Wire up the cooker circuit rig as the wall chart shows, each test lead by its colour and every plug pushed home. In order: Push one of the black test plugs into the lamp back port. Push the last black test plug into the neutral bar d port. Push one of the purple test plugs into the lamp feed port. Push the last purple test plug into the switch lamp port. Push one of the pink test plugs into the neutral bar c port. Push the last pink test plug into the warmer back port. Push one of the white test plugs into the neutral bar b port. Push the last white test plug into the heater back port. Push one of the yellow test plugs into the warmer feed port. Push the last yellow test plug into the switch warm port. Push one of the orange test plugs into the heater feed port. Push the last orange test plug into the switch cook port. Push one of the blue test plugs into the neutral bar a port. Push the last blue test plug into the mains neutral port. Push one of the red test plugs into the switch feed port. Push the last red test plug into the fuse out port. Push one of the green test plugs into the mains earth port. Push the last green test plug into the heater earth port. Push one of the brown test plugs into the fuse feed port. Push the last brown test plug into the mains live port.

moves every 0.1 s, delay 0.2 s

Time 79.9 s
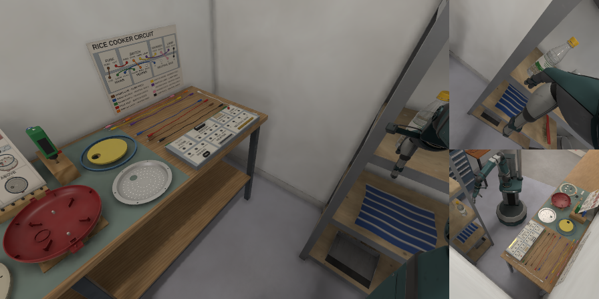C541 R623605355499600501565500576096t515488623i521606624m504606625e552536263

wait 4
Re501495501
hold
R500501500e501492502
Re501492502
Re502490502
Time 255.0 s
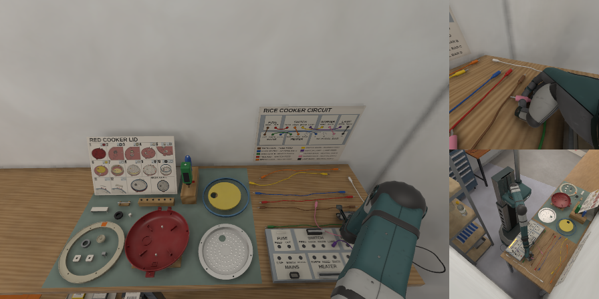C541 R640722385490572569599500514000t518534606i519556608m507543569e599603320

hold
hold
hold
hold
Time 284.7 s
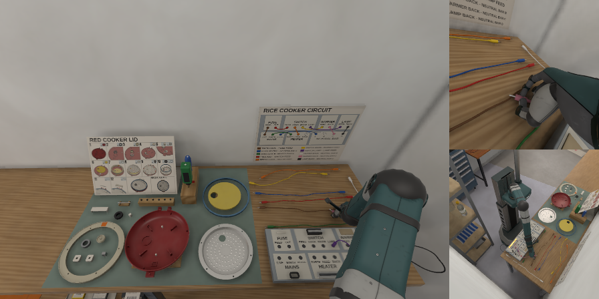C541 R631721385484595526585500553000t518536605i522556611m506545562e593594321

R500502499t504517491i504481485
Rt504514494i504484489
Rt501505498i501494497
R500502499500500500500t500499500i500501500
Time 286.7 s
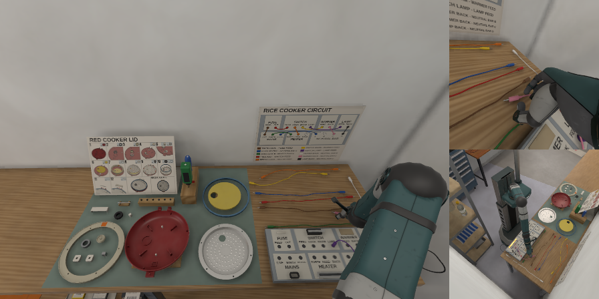C541 R633710377485594531589499546012t517528607i517567608m506544574e593582315

hold
hold
hold
R500501502498496498500
R500502503496492495500
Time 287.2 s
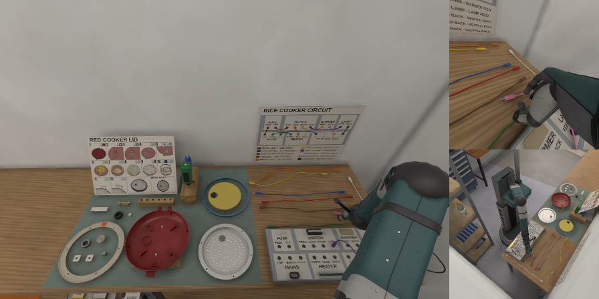C541 R633710375485594530589500545012t517528607i517567608m506544574e593582314

R500503505494488493500
R501504506493486491500
R501504507492485491500
R501504507492485491500
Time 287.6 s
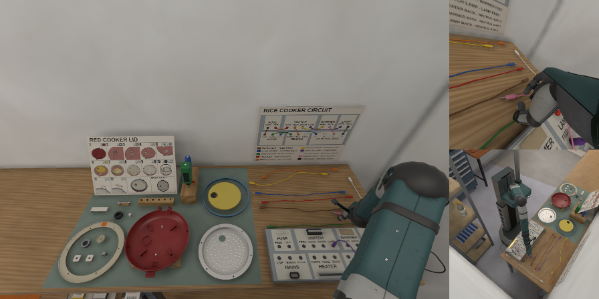C541 R633711377490597521581496558012t517528607i517567608m506544574e593583315

R500505506492484491500
R500505506492484490500
R500504506493484490500
R500504507493485491500
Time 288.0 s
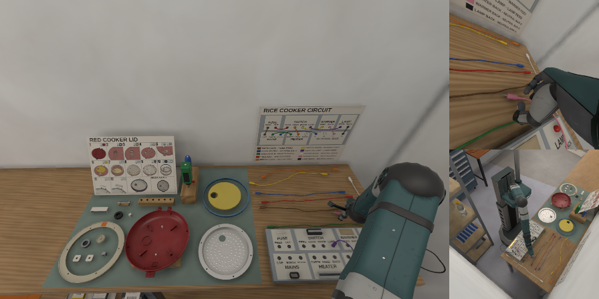C541 R634713379500600508565494576012t517528607i517567608m506544574e593585317

R500505506493485491500
R500505506493484491500
R500505506492484491500
R500505506493485491500
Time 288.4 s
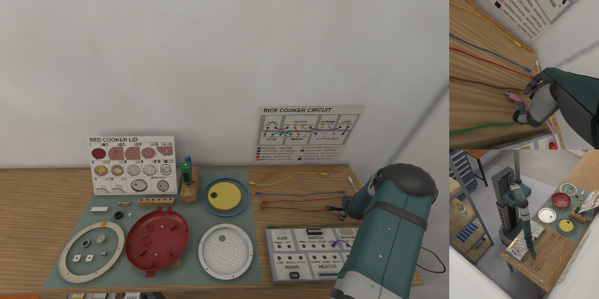C541 R635715381513599498546495589012t517528607i517567608m506544574e592588319

R499509505494487492500
R499513504495490494500
R500513502497494496500
R500512501
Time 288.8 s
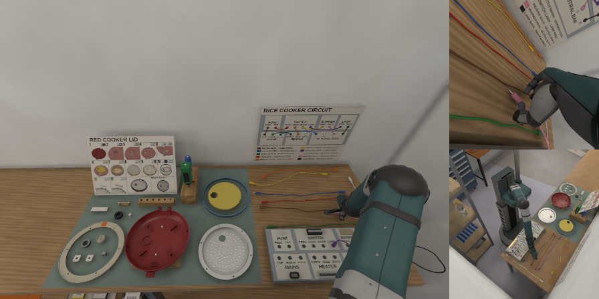C541 R635719383525597493528500596012t517528607i517567608m506544574e592591321

R500507500
hold
hold
Rt501505500i501495500
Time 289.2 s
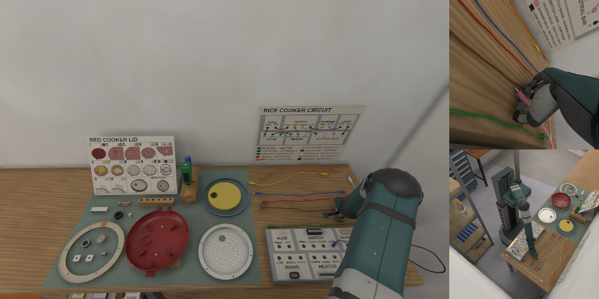C541 R635722383527596493526500597012t517528607i517567608m506544574e592594322

hold
Ri501495500
Ri500495500
Ri500495500
Rt500501500i501495500
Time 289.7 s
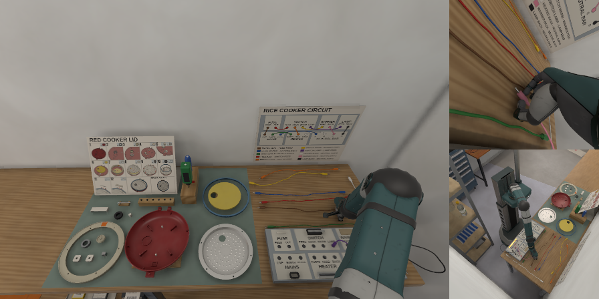C541 R635722383527596493526500597005t518533607i518561608m506544574e592594322

Rt500503500i501494500
Rt500501499i500499499
Ri500498498m500500499
Rm500500497
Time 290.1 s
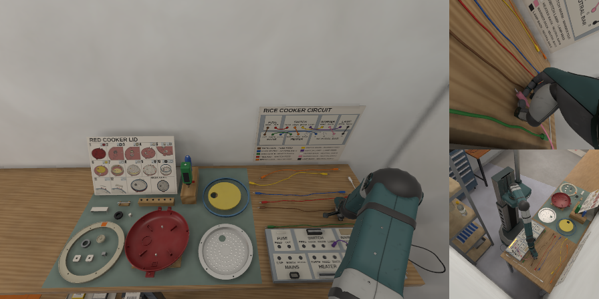C541 R635722383527596493526500597002t518533607i519556609m506544574e592594322

Rt500502499i500497499
Rm500500497
Rt500502499m500500497
hold
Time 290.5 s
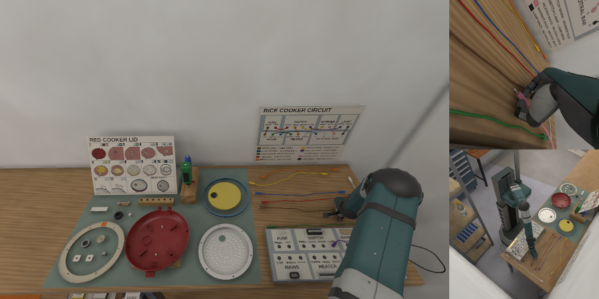C541 R635722383527596493526500597002t518534606i519556608m506544571e592594322

hold
hold
hold
R500500500501503502500
R500500500502507505500
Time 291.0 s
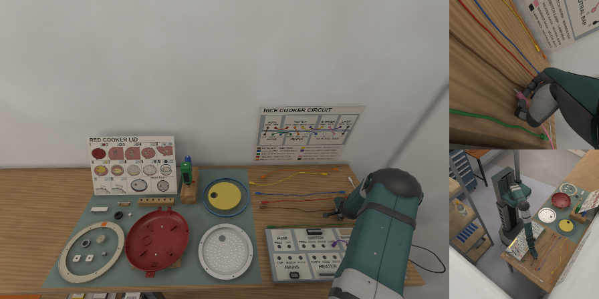C541 R635722383527596493526500597001t518534606i518556608m506544569e592594322

R500500500503511509500
R500500499504514511500
R501500499505516511500
R501500499506516510500
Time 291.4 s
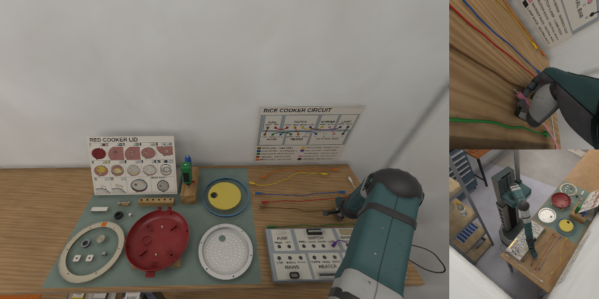C541 R635722383517598493537500593001t518534606i518556608m506544569e593594321

R500501500506516510500
R500501500506516510500
R500500499507516509500
R500500499507516509500
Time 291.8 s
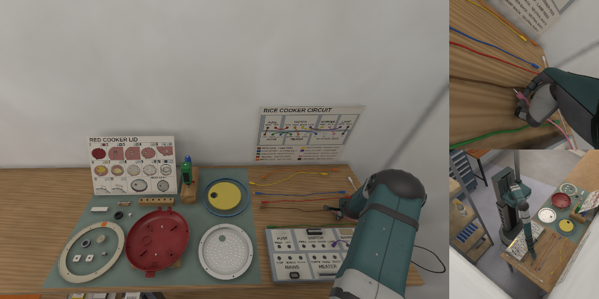C541 R634722383501600500558500582001t518534606i518556608m506544569e593594321

R500500499508516508500
R500501499509515508500
R500501499510515507500
R500501499510515507500
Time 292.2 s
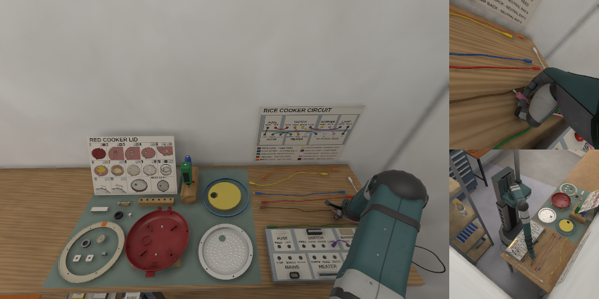C541 R634722383490599512575500566001t518534606i518556608m506544569e594594320

R500501499511515507500
R500501499511515507500
R500501499512514506500
R500501500513513506500
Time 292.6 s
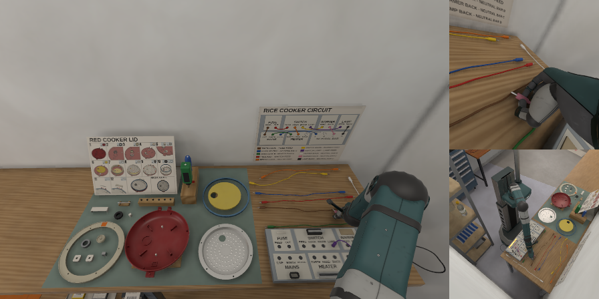C541 R634722384484594530588500548001t518534606i519556608m506544569e595595320

R499501499514513505500
R499501499515512505500
R499501499515511504500
R500501500514510504500
